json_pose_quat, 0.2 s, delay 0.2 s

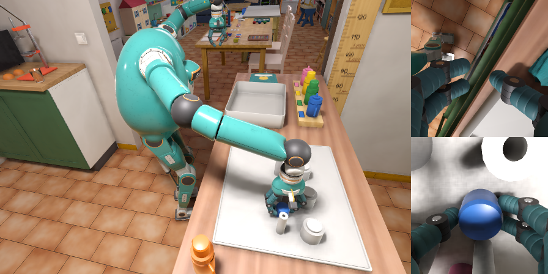R 385 -685 855, 1 -1 -100, -98 19 -1, 35, tips 0 -27 146, 12 26 147, -12 26 147. L 333 329 1097, -1 0 -100, 100 8 -1, 19, tips 0 19 145, 12 -17 147, -12 -17 147. Base. Camera 137 -1078 1475, 4 79 -61, 99 -10 -6
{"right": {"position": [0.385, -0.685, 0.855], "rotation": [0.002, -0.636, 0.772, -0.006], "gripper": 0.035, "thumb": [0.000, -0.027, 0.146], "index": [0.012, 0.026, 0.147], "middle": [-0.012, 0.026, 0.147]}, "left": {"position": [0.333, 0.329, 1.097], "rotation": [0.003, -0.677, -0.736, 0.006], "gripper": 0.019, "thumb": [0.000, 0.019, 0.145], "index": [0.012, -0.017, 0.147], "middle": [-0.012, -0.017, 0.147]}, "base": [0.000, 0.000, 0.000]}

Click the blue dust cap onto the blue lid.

{"right": {"position": [0.385, -0.685, 0.877], "gripper": 0.017, "thumb": [0.000, 0.011, 0.127], "index": [0.012, -0.004, 0.135], "middle": [-0.012, -0.004, 0.134]}, "left": {"gripper": 0.018, "middle": [-0.012, -0.016, 0.147]}}
